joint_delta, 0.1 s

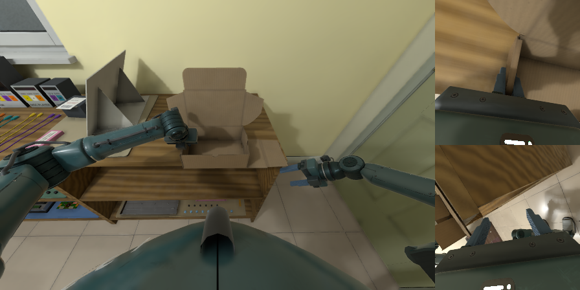R joints 48 71 -80 92 129 -38 9, 445 -297 737, 28 66 -70, -27 -65 -71, 77. L joints 66 35 -77 101 43 -80 66, 548 129 832, 50 1 -86, 2 -100 0, 9. Torso joints 331. Base. Head 0 45. Camera 109 0 1261, 71 0 -71, 0 -100 0

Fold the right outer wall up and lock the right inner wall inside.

R526521508526482480540500 L493498494495491507504491 B500500500
